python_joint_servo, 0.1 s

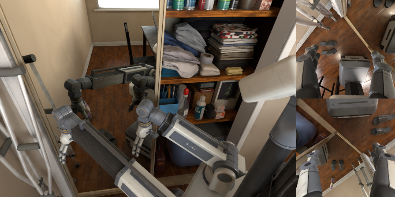R joints -14 114 7 0 -114 -76, 429 -74 128, 0 0 -100, 0 100 0, 126, tips 0 -75 146, 12 74 147, -12 74 147. L joints 0 105 235 0 -105 90, 683 170 125, 0 0 -100, 0 -100 0, 126, tips 0 75 145, 12 -74 147, -12 -74 147. Torso joints 249. Camera 56 428 882, 47 -66 -59, -80 -59 2
right.servo_j([-0.250, 1.986, 0.007, 0.000, -1.987, -1.321])
right.gripper.move(0.126)
right.move_thumb(0.000, -0.075, 0.146)
right.move_index(0.012, 0.074, 0.147)
right.move_middle(-0.012, 0.074, 0.147)
left.servo_j([0.000, 1.833, 0.235, 0.000, -1.834, 1.570])
left.gripper.move(0.126)
left.move_thumb(0.000, 0.075, 0.145)
left.move_index(0.012, -0.074, 0.147)
left.move_middle(-0.012, -0.074, 0.147)
torso.move(0.249)

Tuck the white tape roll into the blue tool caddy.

right.servo_j([-0.249, 1.984, 0.007, 0.000, -1.985, -1.322])
left.servo_j([0.000, 1.835, 0.235, 0.000, -1.836, 1.570])
torso.move(0.245)
